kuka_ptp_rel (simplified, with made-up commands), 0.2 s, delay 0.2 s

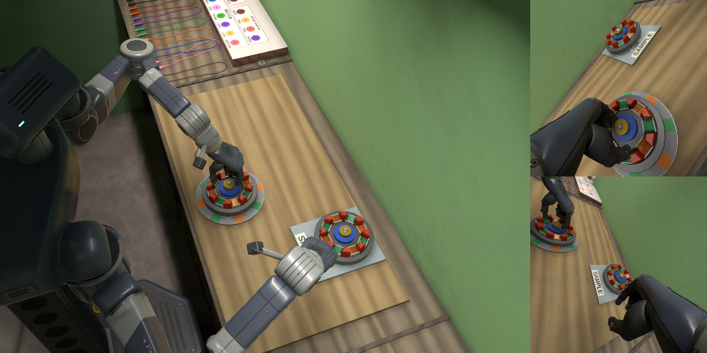R joints 67 79 -65 92 93 -81 -22, 500 -282 998, 0 0 -100, 71 70 0, 13, tips 15 28 124, 15 67 125, 6 44 74, -10 40 66, -21 39 60. L joints 44 83 -92 115 63 -76 53, 422 107 884, -20 8 -98, -92 32 22, 27, tips 15 -20 125, 13 -81 125, 6 -44 74, -10 -40 66, -21 -39 60. Torso joints 522. Base. Camera 226 -745 2011, 22 58 -79, 94 -34 0

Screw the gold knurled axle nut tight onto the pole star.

R: PTP_REL {A1 0.05, A2 0.00, A3 0.02, A4 0.08, A5 0.01, A6 -0.01, A7 0.03}
L: PTP_REL {A1 0.03, A2 0.01, A3 0.01, A4 0.08, A5 -0.02, A6 -0.02, A7 0.04}
L: GRIP(11.6)
L: SET_index({index_x 0.9, index_y 5.0, index_z -1.0})
